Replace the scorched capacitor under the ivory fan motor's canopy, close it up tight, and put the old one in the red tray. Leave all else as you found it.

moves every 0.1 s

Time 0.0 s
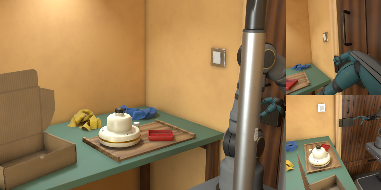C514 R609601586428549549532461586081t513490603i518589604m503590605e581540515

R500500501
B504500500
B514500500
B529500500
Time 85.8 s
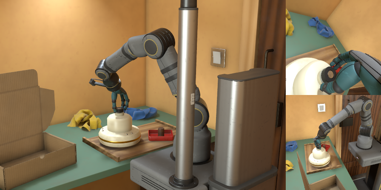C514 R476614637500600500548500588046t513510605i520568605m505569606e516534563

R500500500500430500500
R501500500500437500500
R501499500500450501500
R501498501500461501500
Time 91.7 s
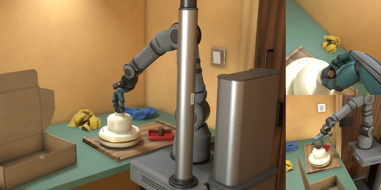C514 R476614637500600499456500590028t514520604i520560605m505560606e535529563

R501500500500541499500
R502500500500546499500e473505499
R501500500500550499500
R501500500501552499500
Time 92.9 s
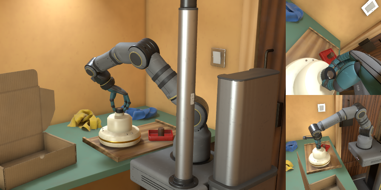C514 R476614637500600500595500530028t514517605i520558605m505558605e501546571

R501500499500548500500t500516496i499492498m501492497
R501500500500544500500t500511498i499495499m500494499
R501500500500531500500t500505499i499498499m500498499
R500500500499517500500t501500500i500501500m499500500
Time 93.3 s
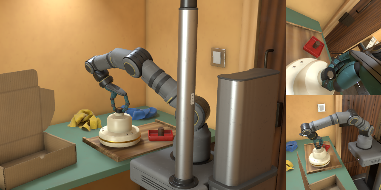C514 R476614637500600501595500469029t513517605i521558605m505559606e496555580

R500500500499506500500t501499500i500501500m500501500
Rt501499500i500502500m500501500
R501500500500494500500t500498500i500502500m500502500
R501500500500485500500t500496500i500505500m500505500
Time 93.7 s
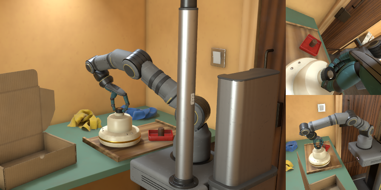C514 R476614637500600500594500465034t513515605i521561605m505561606e496556581

R501499500500470500500t500493500i499508500m500508500
R501499501500457500500t500496500
R501499501500444500500
R501499500500437500500
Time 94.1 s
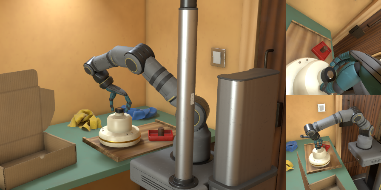C514 R476614637500600500600500510046t513510605i520568605m505568606e499549573

R500499500501432500500
R500499500501431500500
R500500500500430500500
R500500500500430500500
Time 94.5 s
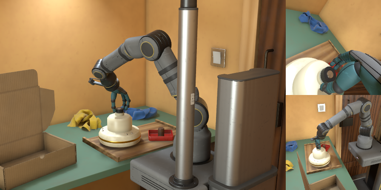C514 R476614637500600500561500579046t513510605i520569605m505569606e513536564

R500500500500430501500
R500500500500432501500
R501499500500441501500
R501499500500454500500
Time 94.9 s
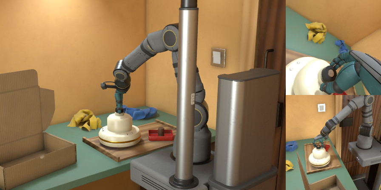C514 R476614637500600499484501599046t513510605i520569605m505569606e531530563

R501499501500464501500
R500499501500468500500
R501500502500469500500
R501499502500469500500
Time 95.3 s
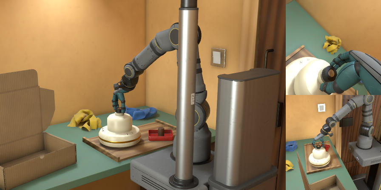C514 R476614637501600499445501583046t513510605i520569605m505569606e535529563

R501499502500469501500
R500499501500468501500
R499500500500466501500
R499499501500455501500
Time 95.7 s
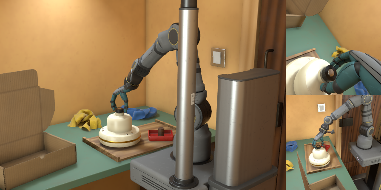C514 R477614637501600500421501561046t513510605i520569605m505569606e534530566

R499499501500443501500
R499499502500434501500
R499500501500431501500
R500500500500430500500
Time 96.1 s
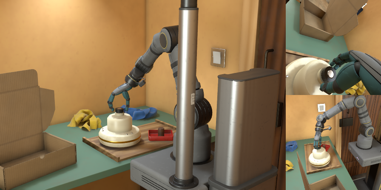C514 R476614637500600500401500489046t513510605i520569605m505569606e527534577

R501501500500430500500e470531543
R501501500500430500500
R501501500499432499500
R501500500499437499500
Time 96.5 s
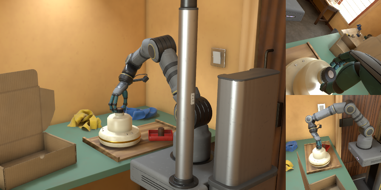C514 R476614637499600501442500418046t513510605i520569605m505569606e517545591

R501500500500444499500t500505500i500497500m500497500
R501500501500453500500t500507500i500492500m500491500
R500500500500463500500i500489500m500494500
R500500500500477500500t499505500i500495500m500494500
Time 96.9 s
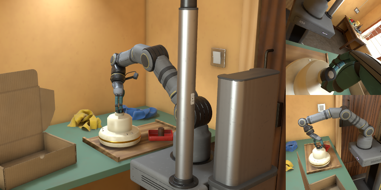C514 R476614637500600500500500400034t513515605i520562605m505562606e511554597

R500500500t499504500i500496500m500495500
Rt500508498i500495499m500495498
Rt502526492i499486496m500488495
Rt504540482i497479493m499481491
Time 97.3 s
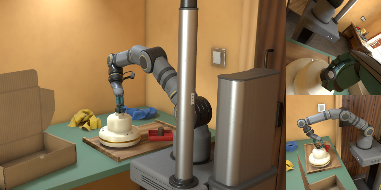C514 R476614637500600500509500400029t513518604i520559605m505559605e510555597

R501500500500502500500t504538483i497480493
R501499500500511500500i497479493m500481492
R500499500500522500500t504534486i498481494m501482493
R500499500500536500500t503529489i498484495m501485494e510485492
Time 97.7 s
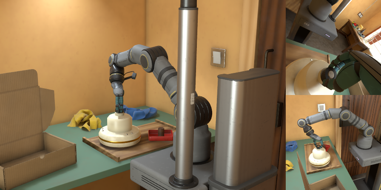C514 R476614637500600500498500400027t513519604i520558605m504559605e512554597

R500499500500545500500t502522493i498488497m501488496
R501499500500550500500t501516496i499491498m501492498
R501500500500551500500t501512497i499493498m501494498
R501500501500552500500t501509499i499494499m500495499
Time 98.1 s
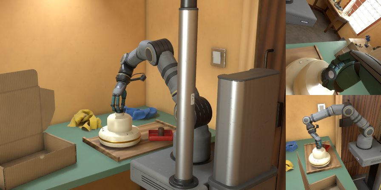C514 R476614637500600500445500417029t513518604i521559605m505560605e517546591

R501500501500552500500t501507499i499495499m500496499
R501500501500552500500t502512498i498493499m500493498
R501500501500552501500t503519495i498489497m500490496
R501500501500552500500t503523493i498487496m500488495
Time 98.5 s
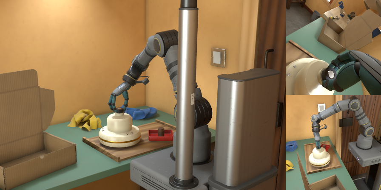C514 R476614637500600500406500465029t513518604i520559605m505560605e524537581

R501500501500552500500t503523493i498486496m500488496
R501500501500551500500t503524492m500487496
R502500501500551500500t503525492i497486496
R502500500500549500500t503524492
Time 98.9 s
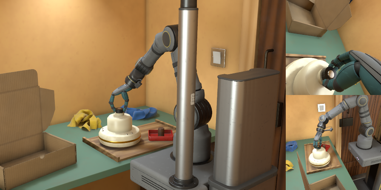C514 R476614637500600499404500527028t513519604i521559605m506560605e531531570

R502500500500546499500t503523493
R502500500501541499500t502521494i498486496
R502500500501536499500t502519495i498487497m499488496
R501500500501533500500t501517495m499489496
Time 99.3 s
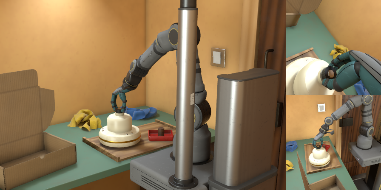C514 R476614637500600500430500571028t514519604i521560605m505560606e536529564

R501500500500532500500t501516496i497488497
R501500500500534499500t501515496m500489497
R501500501500535499500t501517496i498486497
R502500501501540499500t501519495i498486496m500488496
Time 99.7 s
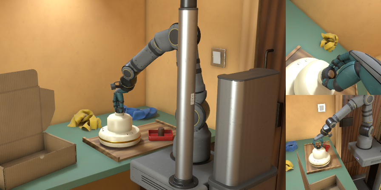C514 R476614637499600499458501591028t514519604i520560606m505560606e534529563

R502500501501545499500t501520494i498485496m500487496e474504498
R502500501501549499500
R502500501500551498500t501519494i498486496m500489496
R502500501500552498500
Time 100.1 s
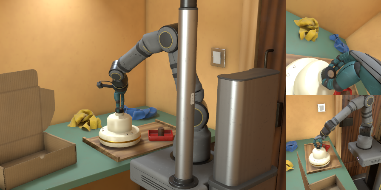C514 R476614637499600500518500598028t515519604i521559605m505559605e525531562

R501500500500553498500
R501500500500552499500t500521494
R501500500500552499500t500523494
R501500500500551500500
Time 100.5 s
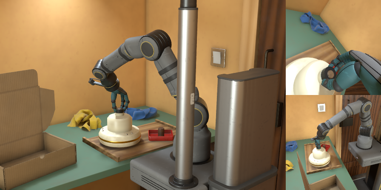C514 R476614637499600500568500574028t515518604i521559605m505559605e509538565

R501500500500552500500
R501500500500551500500
R501500500499551500500t500521494m500490497
R501500500499549500500
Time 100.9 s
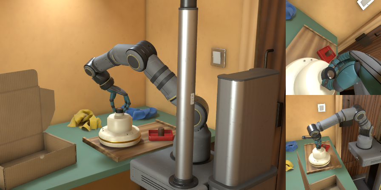C514 R476614637500600501599500512028t514518605i521558605m505559605e499548572

R501500500499546500500t500520494i498489497m500491497
R501500500499536500500t500510498i499494499m500495499
R501500500500521500500t501500500i500499500m500499500
R501500500500509500500t501499500i500501500m500501500
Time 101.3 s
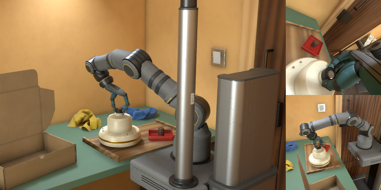C514 R476614637500600500594500466030t514517605i521559605m505559606e496556581

Rt501499500i500502500m500502500
R500500500500497500500t500499500i500502500m500502500
R500500500500488500500t500498500i500503500m500503500
R501500500500475500500t500493500i499508500m500508500
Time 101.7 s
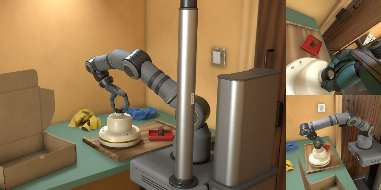C514 R476615637500600500595500468035t514515605i521562605m505562606e496556580

R501499501500460500500t499495500
R501499501500447500500
R500499500500438500500
R501499500500433500500
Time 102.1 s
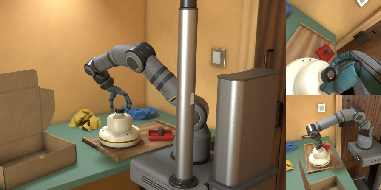C514 R476614637500600500599500514046t513510605i520568605m505569606e500547571

R500499500501431500500
R500499500501431500500
R500500500501431500500
R500500500500431500500
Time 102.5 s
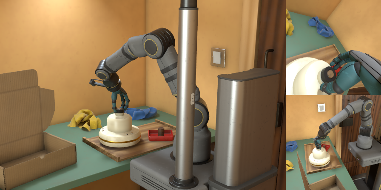C514 R476614637500600500548500587046t513510605i520569605m505569606e516534563

R500500500500430500500
R500500500500437500500
R501499500500450501500
R501499501500461501500
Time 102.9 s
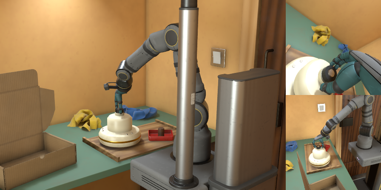C514 R476615637501600500474501597046t513510605i520569605m505569606e532529563

R501499501500467501500
R501499501500469500500
R500499501500469500500
R500499502500469500500
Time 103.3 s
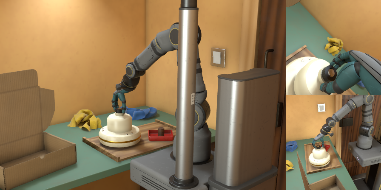C514 R476614637501600500440501580046t513510605i520569605m505569606e535529563

R500500502500469501500
R500500501500469501500
R499499501500461501500
R499499500500448500500
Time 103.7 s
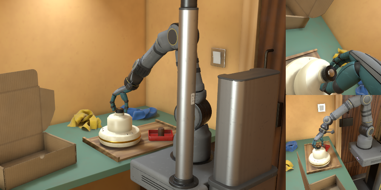C514 R476615637501600500414501551046t513510605i520569605m505569606e534530567

R499499501500437501500
R499499501500432501500
R500500501500430501500
R501500501500430500500e470530543
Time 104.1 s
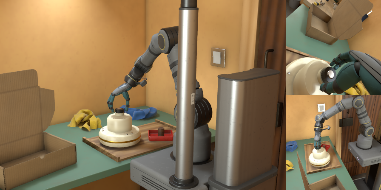C514 R476614637500600501403500476046t513510605i520569605m505569606e525535579

R501501500499430500500
R501501500499431499500
R501501500499435499500
R501501500500440500500t500502500i500499500m500499500
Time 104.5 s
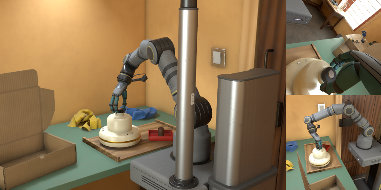C514 R476614637500600500452500412046t513510605i520569605m505569606e516547592

R501500500500449500500t500507500i500494500m500493500
R500500500500459500500t500511500i500489500m500489500
R500500500500472499500t500513498i499494499m500494498
Rt500499500i500499500m500498500
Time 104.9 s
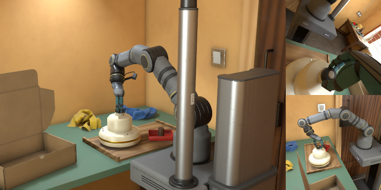C514 R476614637500600500504500400031t514517605i520560605m505561605e511554597

R500500500t499503499i500498499m500498499
R500499500500499500500t500521494i499488498m500488497
Rt503538484i498480494m500481492
Rt504545477i497477492m499478490
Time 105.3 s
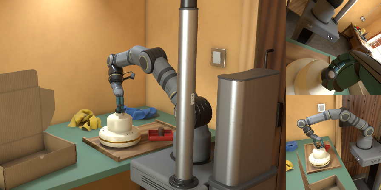C514 R476614637500600500509500400028t514519604i520558605m505559605e510555597

Rt504542478i497478492
R500499500500507500500t503540481i497479493m500479491
R499499499500517500500t502534485i498482494m503482493
R499500499500531500500t500527490i498486496m503486495e508486493
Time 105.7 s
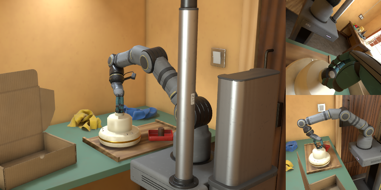C514 R476614637500600500502500400026t515520604i521558605m504559605e511554597

R499500500500542500500t498520494i498490498m501489497
R500500500500549500500t498514497i498493499m501492498
R500500501500551500500t498511498i498495499m501494499
R500500501500552500500t499508498i499496499m501495498
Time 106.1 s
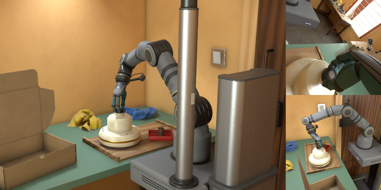C514 R476614637500600500457500410028t513518604i520558605m505560605e516547592

R500500501500552500500t500507499i499497499m500496499
R500500501500552500500t500508498i499496499m500495498
R501500501500552500500t501515497i499493499m499491498
R501500502500551500500t502524493i498488497m499487496
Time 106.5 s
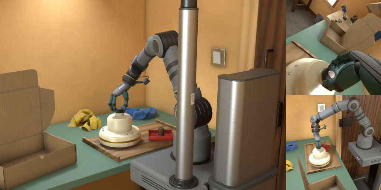C514 R476614637500600499409500459029t512518604i520559605m506560605e523538583

R501500502501551500500t503531489i498484495m499483494
R501500502501551500500t503529489i498485495
R501500502501552500500t503526491i498486496m499485494
R502500502500550500500t503524492i498487496m499486495
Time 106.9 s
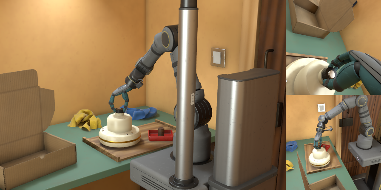C514 R476615637500600500401500513027t513520604i521558605m505560606e530531571

R502500501500547499500t502521494i498488497m500488496
R503500501500543499500t501516496i498490498m500490497
R502500501500538499500t500513497i498491498m500491497
R502500501500534500500t500510498i498492498m500491498
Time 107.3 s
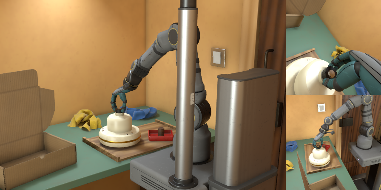C514 R476614637500600499427501568028t514520604i521560606m506561606e535529565

R502501501500531500500i498491498m500490497
R502501501500532499500t501514496i498489497m499489496
R502501501500534499500t501519495i498487497m499486496
R503500501501537498500t502521494i498486496m499485495
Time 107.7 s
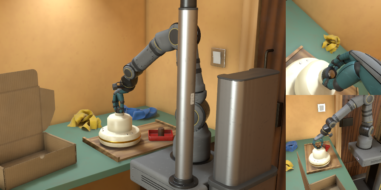C514 R476615637499600499458501591028t514520604i521560605m505561605e535529563

R503500501501543498500t502524492i497485495m499484494
R503500501501548498500e470506497
R503500501501551498500t501523493i497485496m500485495
R503500500500552498500t500525492i498484496m500485495
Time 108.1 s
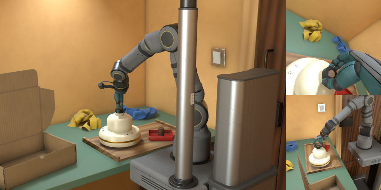C514 R476615637499600500511501599027t515520604i520560605m505560605e526531562

R503500500500552498500t500525491
R503500500500552498500t500524492i498486496m499486495
R502500500500552498500t499521494i498488497m499488496
R502500500500550499500t499519495i498489497m499489497
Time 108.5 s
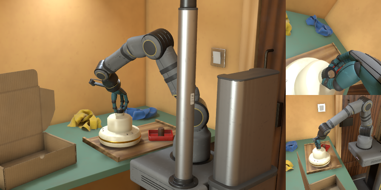C514 R476615637499600500567501574028t515519605i521559605m505560605e511537564

R502500499499548499500t499517495i498490497m500490497
R503500499499545499500t501514496i498492498m500491497
R503500498499543499500t503512497i498494499m500492498
R502500498499540499500t505516496i498493498m499491497
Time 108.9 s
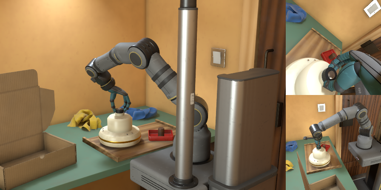C514 R476615637499600501596501528029t509518604i521558605m506560605e501546569

R501500498499537499500t507522494i498490497m499489496
R500500500499533499500t508523494i498488497
R500500500499529499500t510524493i498488497m499489496
R501499500499523500500t512524493
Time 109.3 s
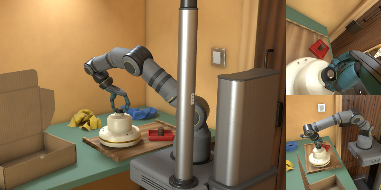C514 R476615637500600500600500491027t507519604i521558605m506559605e496553576

R501499500500515500500t514522494
Rt515520495i497489497m499491497
Rt515517496i497490497m500493498
Rt514514497i497492498m500495499
Rt512510498i497493498m500496499
Rt509507499i498495499m500497499
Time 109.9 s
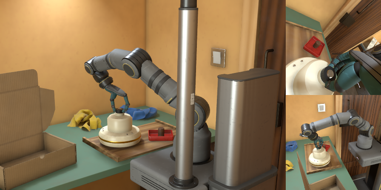C514 R476615637500600500597500475028t506518604i521559605m505558605e496555578

Rt503502500i500498500m500499500
Rt500500501i501500500m500501500
Rt500499500i500501500
Rt501499500i500502500m500502500
Rt501498500i500503500m500502500
Rt502495500i500505500m500506500
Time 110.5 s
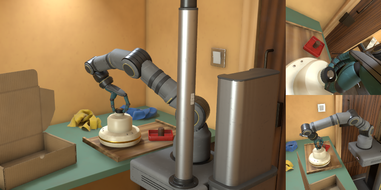C514 R476615637500600500597500474032t505516604i522561605m505560605e496555578

Rt505491500i499507500m500508500
Rt506494500
Rt505497500
Rt503500500i499502500
